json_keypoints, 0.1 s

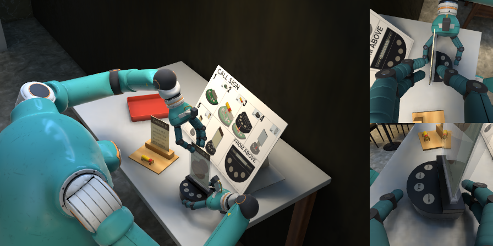R 417 -127 32, -12 86 -49, 99 14 0, 94, tips 0 -55 145, 12 56 147, -12 56 147. L 434 -72 201, 17 -51 -84, -98 -19 -8, 18, tips 0 17 146, 12 -17 147, -12 -17 147. Base. Camera -204 -968 1134, 44 66 -61, 84 -54 2
{"right": {"points": [431.0, -230.2, 91.0, 360.2, -134.6, 31.9, 473.0, -119.1, 31.6], "thumb": [0.0, -55.2, 145.5], "index": [11.5, 55.8, 146.8], "middle": [-11.5, 55.8, 146.8]}, "left": {"points": [414.0, -10.9, 301.8, 416.1, -76.0, 199.3, 452.8, -68.8, 202.3], "thumb": [0.0, 17.5, 145.8], "index": [11.5, -17.2, 147.0], "middle": [-11.5, -17.2, 147.0]}, "base": [0.0, 0.0, 0.000]}

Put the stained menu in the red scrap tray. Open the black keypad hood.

{"right": {"points": [431.0, -230.2, 91.1, 362.3, -134.4, 31.9, 470.8, -119.4, 31.7], "thumb": [0.0, -54.7, 145.5], "index": [11.5, 52.6, 146.8], "middle": [-11.5, 52.6, 146.8]}, "left": {"points": [413.8, -10.9, 301.7, 421.1, -74.9, 199.6, 447.3, -69.8, 201.8], "thumb": [0.0, 11.5, 145.8], "index": [11.5, -11.2, 147.0], "middle": [-11.5, -11.2, 147.0]}, "base": [-0.2, 0.1, 0.000]}
